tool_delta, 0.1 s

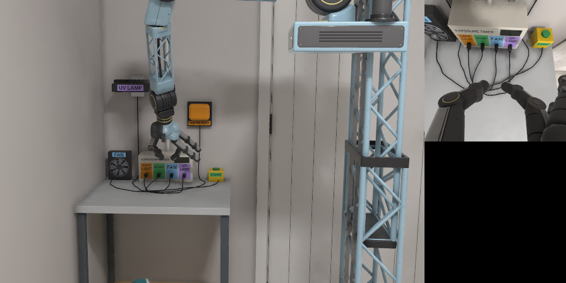R -181 383 2079, 0 87 50, 100 2 -4, 24, tips 0 -25 176, 30 124 157, 0 23 178, -30 125 157. Base. Camera 534, 0 15 99, 100 0 0

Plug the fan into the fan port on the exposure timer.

done
